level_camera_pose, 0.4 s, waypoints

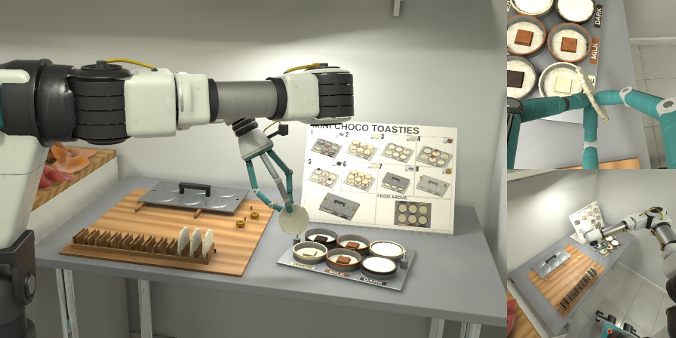R 87 517 1227, 47 84 -28, -68 14 -72, 3, tips 0 -7 199, 9 5 199, -5 2 199. Base. Camera 1421, 0 32 95, 100 -1 0
R522629557547584472432514428003t500500500i500500500m500500500 B500500500

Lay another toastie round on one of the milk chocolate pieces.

R543634556566566465475476406000t500504499i493495497m506499498
